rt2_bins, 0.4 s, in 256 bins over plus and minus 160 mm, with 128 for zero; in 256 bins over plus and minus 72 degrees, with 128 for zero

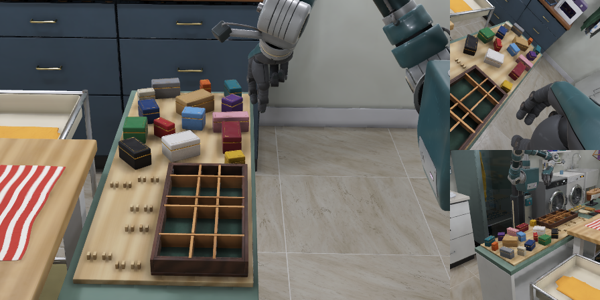R 408 -89 1103, 0 1 -100, 17 -99 -1, 22, tips 15 28 124, 24 65 125, 6 66 125, -10 40 66, -21 39 60. Base. Camera 441 1122 1647, 2 -88 -47, -100 -3 1

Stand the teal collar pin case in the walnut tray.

0 128 126 128 128 128 128 196 128 128 128 128 128 128 128 128 128 128 128 128 128 128 128 141 70 128
